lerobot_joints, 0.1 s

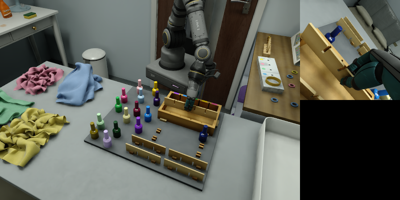R joints -61 8 -6 128 -61 28 89, 339 291 861, 4 -6 -100, 96 29 2, 0, tips 13 34 105, 18 47 105, 3 47 105. Torso joints 472. Base. Camera 948 589 1439, -59 -50 -64, -65 76 1
{"j1.pos": -61.4, "j2.pos": 8.2, "j3.pos": -5.7, "j4.pos": 127.7, "j5.pos": -61.1, "j6.pos": 28.4, "j7.pos": 89.4, "grip.pos": 0, "thumb_x.pos": 13.3, "thumb_y.pos": 33.7, "thumb_z.pos": 105.0, "index_x.pos": 18.0, "index_y.pos": 46.8, "index_z.pos": 105.1, "middle_x.pos": 3.2, "middle_y.pos": 46.5, "middle_z.pos": 105.3, "t1.pos": 472.2, "forward.pos": 0.0, "left.pos": 0.0, "turn_left.pos": 0.0}

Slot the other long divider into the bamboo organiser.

{"j1.pos": -61.8, "j2.pos": 8.1, "j3.pos": -5.4, "j4.pos": 128.1, "j5.pos": -61.4, "j6.pos": 28.7, "j7.pos": 90.3, "grip.pos": 0, "thumb_x.pos": 13.1, "thumb_y.pos": 39.1, "thumb_z.pos": 103.3, "index_x.pos": 17.5, "index_y.pos": 43.9, "index_z.pos": 104.5, "middle_x.pos": 3.3, "middle_y.pos": 44.2, "middle_z.pos": 104.4, "t1.pos": 472.3, "forward.pos": 0.0, "left.pos": -0.1, "turn_left.pos": 0.0}
